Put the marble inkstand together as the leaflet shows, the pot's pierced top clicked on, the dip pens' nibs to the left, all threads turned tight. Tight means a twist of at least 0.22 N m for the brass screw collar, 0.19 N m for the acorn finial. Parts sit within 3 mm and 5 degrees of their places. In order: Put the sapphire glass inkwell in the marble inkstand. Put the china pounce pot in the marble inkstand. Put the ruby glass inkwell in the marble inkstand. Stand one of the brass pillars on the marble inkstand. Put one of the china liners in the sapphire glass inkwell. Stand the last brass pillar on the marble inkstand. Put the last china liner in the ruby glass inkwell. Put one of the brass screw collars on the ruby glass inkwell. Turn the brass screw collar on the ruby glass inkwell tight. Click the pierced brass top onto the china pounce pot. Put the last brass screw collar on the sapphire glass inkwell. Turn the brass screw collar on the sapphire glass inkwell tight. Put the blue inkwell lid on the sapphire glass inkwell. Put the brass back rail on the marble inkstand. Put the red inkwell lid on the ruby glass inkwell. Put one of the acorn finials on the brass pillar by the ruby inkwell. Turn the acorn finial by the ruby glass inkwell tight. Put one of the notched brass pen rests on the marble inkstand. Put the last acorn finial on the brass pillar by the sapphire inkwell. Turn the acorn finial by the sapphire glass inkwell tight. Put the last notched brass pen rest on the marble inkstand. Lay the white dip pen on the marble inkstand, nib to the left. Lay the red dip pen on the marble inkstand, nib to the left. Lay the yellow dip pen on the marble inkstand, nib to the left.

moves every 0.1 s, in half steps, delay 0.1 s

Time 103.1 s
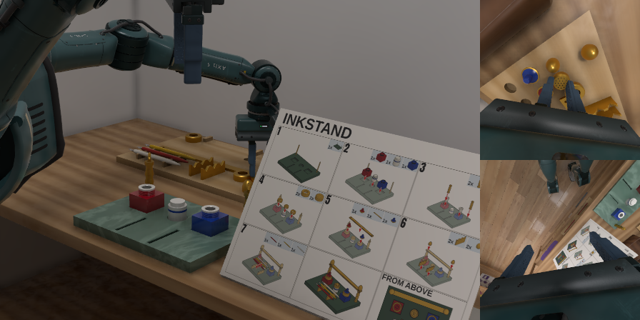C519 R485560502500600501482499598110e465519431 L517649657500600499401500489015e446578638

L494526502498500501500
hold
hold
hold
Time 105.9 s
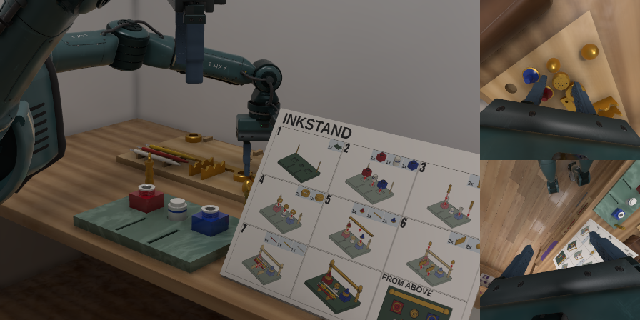C519 R485560502500600501482499598110e465519431 L517649657500600498401500489050e446578638

L493524500
L494510502
L494500502
L494494502
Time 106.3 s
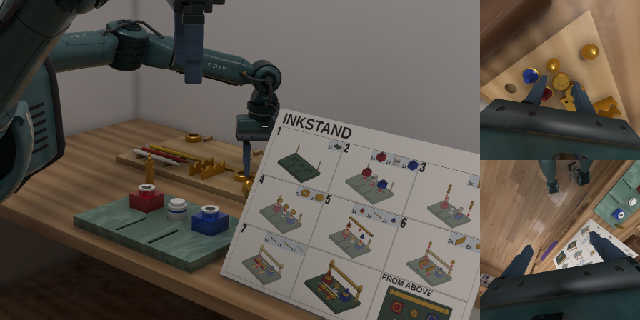C519 R485560502500600501482499598110e465519431 L516649657500600498401500489050e445578639

L497492499
L501494497
hold
hold
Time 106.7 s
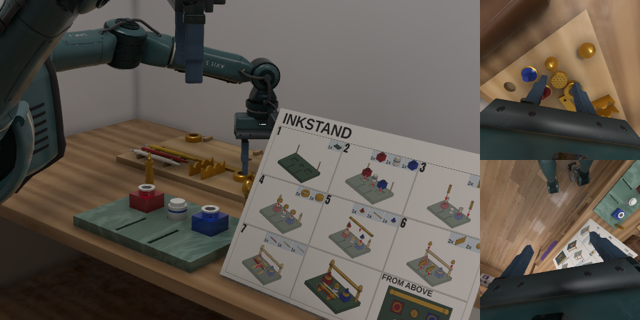C519 R485560502500600501482499598110e465519431 L516648657500600498401500489050e444577639

hold
L497494502500496500506
L492490503502488499500
L483486507502474499500
L475486510500460500500
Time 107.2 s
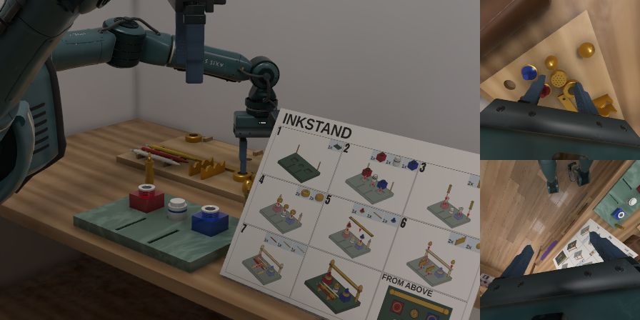C519 R485560502500600501482499598110e465519431 L514647657500600499401500483056e442576641

L469490511500452500500
L469498511500452500500
L475500510500462500500
L485500506500474500500
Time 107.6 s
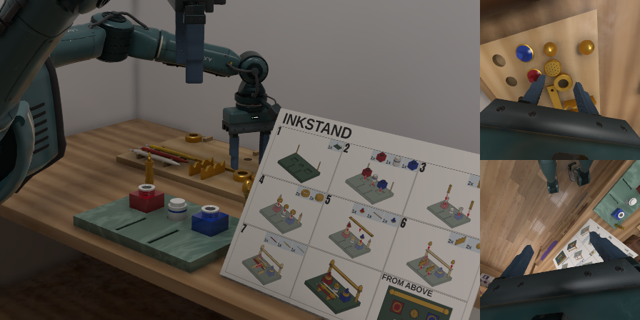C519 R485560502500600501482499598110e465519431 L508645660501600499412500452056e436575645

L492500503500488500500
hold
hold
hold
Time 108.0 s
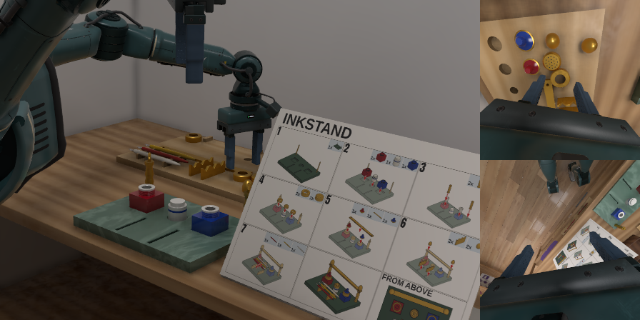C519 R485560502500600501482499598110e465519431 L507645660501600499416500445056e435575645

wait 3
L500510500
L500518500
L499528498
L501530497
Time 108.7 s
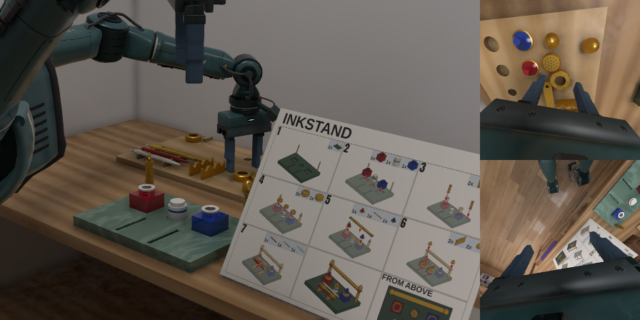C519 R485560502500600501482499598110e465519431 L507649660501600499416500445056e435576645

L500526500
L500514500
L500506500
L500502500
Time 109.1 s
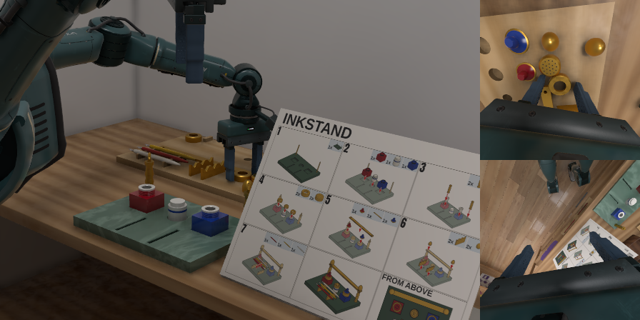C519 R485560502500600501482499598110e465519431 L507652660501600499416500445056e436577644

hold
L500500500500500500460
L500500500500500500460
L500500500500500500460
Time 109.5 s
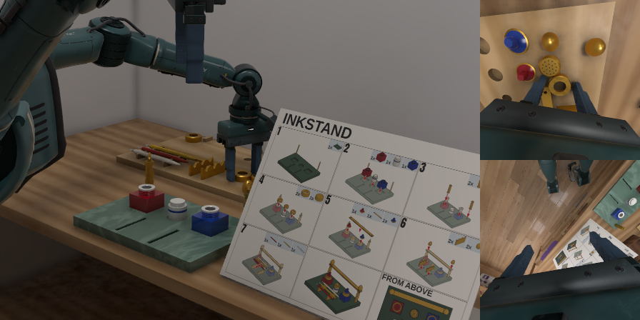C519 R485560502500600501482499598110e465519431 L507652660501600499416500445044e436577644

L500500500500500500460
L500500500500500500490
L500500500500500500490
L500500500500500500490
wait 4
L500492500
L497484499
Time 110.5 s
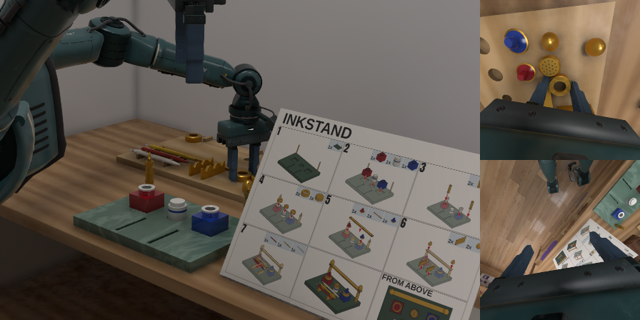C519 R485560502500600501482499598110e465519431 L507652660500600499416500445041e436577644

L489470491
L475460478501502502500
L455458456501504502500
L433464434500508500500
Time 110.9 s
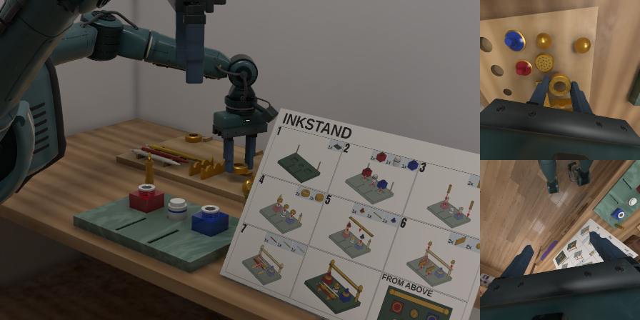C519 R485560502500600501482499598110e465519431 L502645655500600500416500446041e429574648

L418474418500510500500e416486526
L410478411498510501500e417490520
L405482407497512502500
L404482406498512501500
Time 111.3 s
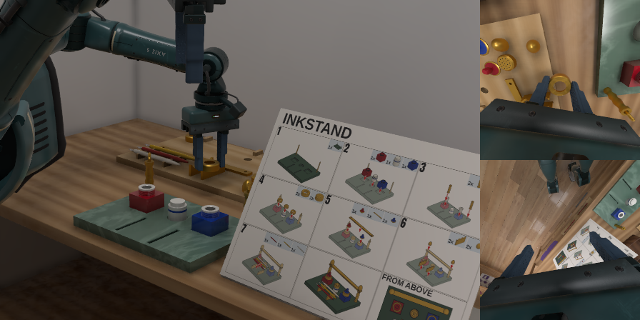C519 R485560502500600501482499598110e465519431 L484640637501600500412501453041e411572652

L406482409498512501500
L409484409498510501500
L419490420499510503500
L433498434499508503500
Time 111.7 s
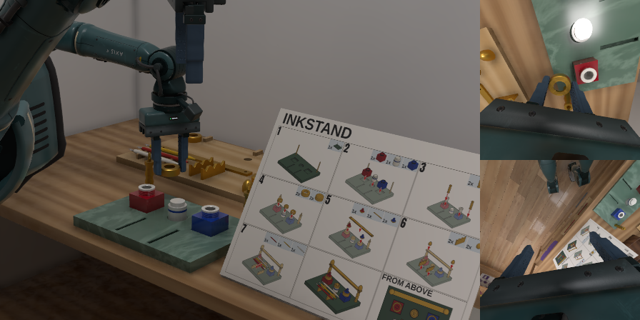C519 R485560502500600501482499598110e465519431 L466637619501600501408501460041e399574653

L456506457498506501500
L476510475
L489508488
hold
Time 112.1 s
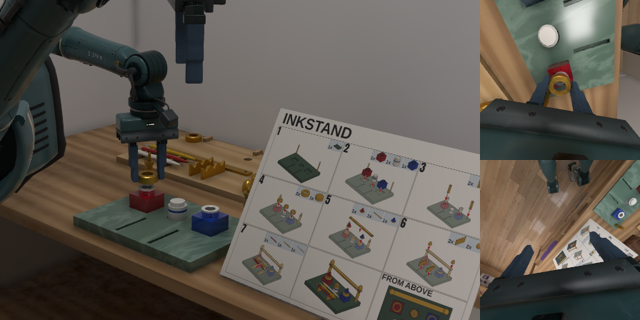C519 R485560502500600501482499598110e465519431 L459638613500600500407500463041e396574653

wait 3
L500502500
L500506500
L500508500
L500510500500502500500
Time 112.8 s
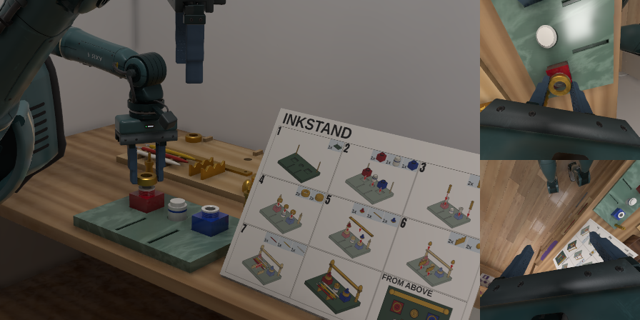C519 R485560502500600501482499598110e465519431 L459639613500600500407500463041e396575653

L500510500
L500510500
L500510500
L500510500
